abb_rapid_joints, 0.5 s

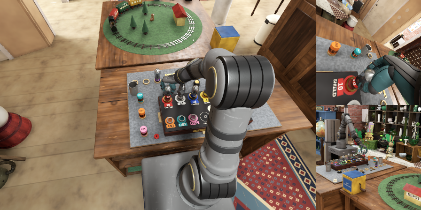R joints 5 17 -4 118 58 36 -100, 473 29 142, 0 0 -100, 71 70 0, 27, tips 13 18 104, 18 58 105, 3 57 105. Torso joints 520. Base. Head -9 56. Camera 10 148 725, 55 -8 -83, -15 -99 0
MoveAbsJ [5.3,16.9,-3.8,118.3,58.3,35.8,-99.7], vmax, fine, tool0;
g_MoveTo 26.5;
Set_thumb [12.8,18.3,104.4];
Set_index [17.7,57.9,105.4];
Set_middle [3.1,57.0,105.2];
Set_torso [520.5];
Set_base [0.0,0.0,0.0];
Set_head [-8.6,56.2];

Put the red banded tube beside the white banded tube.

MoveAbsJ [7.7,21.2,-2.3,118.2,64.0,35.6,-106.2], vmax, fine, tool0;
g_MoveTo 12.0;
Set_thumb [13.8,31.3,102.2];
Set_index [17.7,50.3,103.6];
Set_middle [3.5,52.4,103.5];
Set_base [0.1,0.2,0.0];
